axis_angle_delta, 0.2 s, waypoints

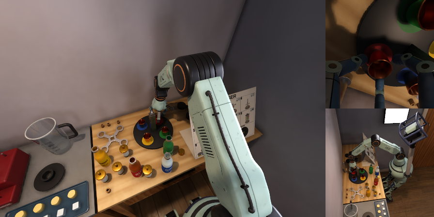R 554 -3 57, -2 12 -99, -14 98 12, 51, tips 0 -34 147, 29 17 146, -29 16 147. Base. Camera 46 179 712, 63 -26 -73, -39 -92 0

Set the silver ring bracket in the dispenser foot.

position: -0.2 -0.1 2.4; gripper: 6.0; thumb: 0.0 -0.5 0.0; index: 0.3 0.2 0.0; middle: -0.5 0.3 0.0
base: 0.0 0.0 0.0
